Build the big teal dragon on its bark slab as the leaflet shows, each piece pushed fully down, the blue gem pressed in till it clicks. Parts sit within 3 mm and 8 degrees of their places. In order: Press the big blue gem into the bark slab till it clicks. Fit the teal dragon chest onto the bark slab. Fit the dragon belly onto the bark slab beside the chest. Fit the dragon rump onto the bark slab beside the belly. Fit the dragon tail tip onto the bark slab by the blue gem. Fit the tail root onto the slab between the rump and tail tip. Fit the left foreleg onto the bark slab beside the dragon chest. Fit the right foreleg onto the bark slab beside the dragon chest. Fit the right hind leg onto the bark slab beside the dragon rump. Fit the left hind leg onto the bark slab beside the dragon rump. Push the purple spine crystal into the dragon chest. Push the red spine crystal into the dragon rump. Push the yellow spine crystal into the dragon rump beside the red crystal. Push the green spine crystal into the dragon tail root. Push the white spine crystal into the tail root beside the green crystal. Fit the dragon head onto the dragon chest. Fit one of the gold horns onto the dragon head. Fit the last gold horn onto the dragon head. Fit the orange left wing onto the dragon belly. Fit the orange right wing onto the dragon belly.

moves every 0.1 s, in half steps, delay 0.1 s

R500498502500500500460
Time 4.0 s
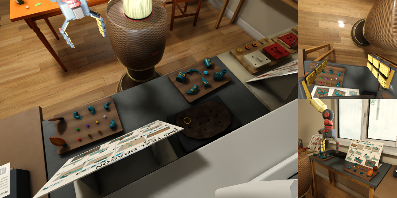C559 R430611393500600500583500556132e475476461

R512500503500500500460
R530504502500498500460
R562510503
R596516501498496500500
R620522503498492500500
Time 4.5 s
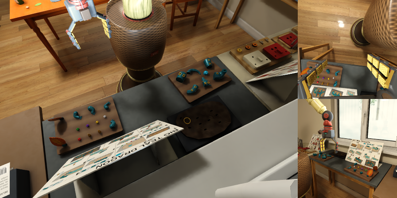C559 R439613393499600500583500556129e477476462

R630526503500490498460
R632528503500490496460
R634528501500488496460
R634526503500486496460
R634526503500486496460
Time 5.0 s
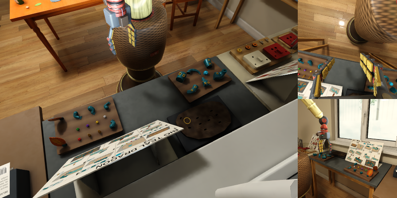C559 R472620393498600500577502563086e481476465

R634528502500484494460
R634528500500482494464
R632528501500482494500
R632528501500482496500
R634528500500482496500
